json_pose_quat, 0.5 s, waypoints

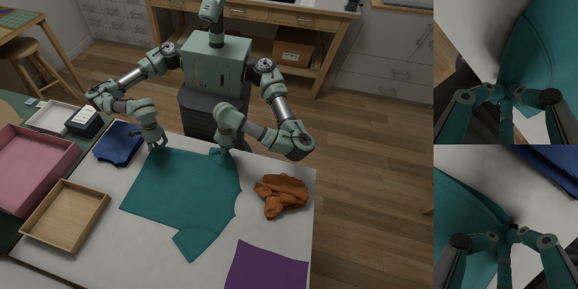R 404 -162 36, 0 -1 -100, -100 1 0, 0, tips 0 -9 143, 7 4 143, -6 1 142. L 333 134 50, -8 0 -100, 100 0 -8, 1, tips 0 10 143, 7 -4 143, -8 -3 143. Base. Camera 885 267 863, -56 -17 -81, -29 96 0
{"right": {"position": [0.404, -0.162, 0.036], "rotation": [0.002, 0.704, -0.710, 0.002], "gripper": 0.000, "thumb": [0.000, -0.009, 0.143], "index": [0.007, 0.004, 0.143], "middle": [-0.006, 0.001, 0.142]}, "left": {"position": [0.333, 0.134, 0.050], "rotation": [0.028, -0.708, -0.705, 0.029], "gripper": 0.001, "thumb": [0.000, 0.010, 0.143], "index": [0.007, -0.004, 0.143], "middle": [-0.008, -0.003, 0.143]}, "base": [0.000, 0.000, 0.000]}

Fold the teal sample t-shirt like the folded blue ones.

{"right": {"position": [0.367, -0.163, 0.039], "rotation": [0.003, 0.704, -0.710, 0.001], "gripper": 0.022, "thumb": [0.000, 0.012, 0.129], "index": [-0.020, -0.011, 0.119], "middle": [0.019, -0.011, 0.120]}, "left": {"position": [0.295, 0.135, 0.056], "rotation": [0.047, -0.707, -0.704, 0.048], "gripper": 0.024, "thumb": [0.000, -0.013, 0.129], "index": [-0.021, 0.012, 0.119], "middle": [0.020, 0.012, 0.119]}}
